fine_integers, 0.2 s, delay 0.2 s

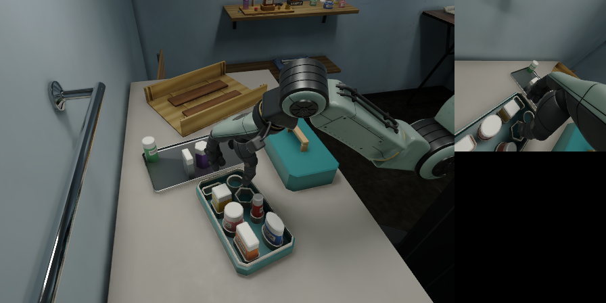R 657 -77 112, 1 6 -100, 61 -79 -5, 61, tips 19 17 148, 31 96 150, 8 98 150, -13 48 79. Base. Camera 739 336 553, -13 -73 -67, -99 17 0
65702,-7738,11203,-29159,-10011,-465,6140,1885,1659,14842,3069,9623,14991,770,9795,14956,-1335,4842,7862,0,0,0

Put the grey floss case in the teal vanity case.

72073,-15194,11790,-30667,-6080,-181,6262,1896,1569,14832,3062,9680,14978,768,9735,14972,-1337,4818,7915,-23,0,1
